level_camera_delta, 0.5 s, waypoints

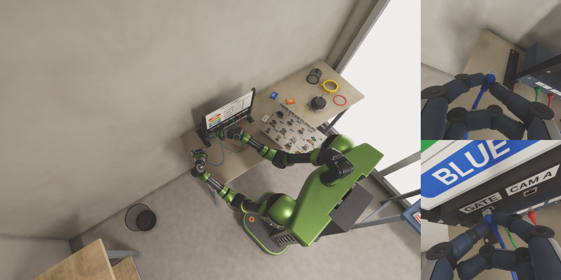R -35 1535 825, -45 74 50, 89 32 33, 0, tips 0 -11 146, 12 12 147, -12 -22 98. L -161 1529 670, -28 70 66, 67 -35 65, 0, tips 0 6 144, 12 -16 146, -12 22 97. Base. Camera 2552, -4 89 45, 100 5 0

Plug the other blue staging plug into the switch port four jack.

R500500502500503500500t500510496i500484493m500500499 L500501501t500485492i500521491m500500500 B500500500
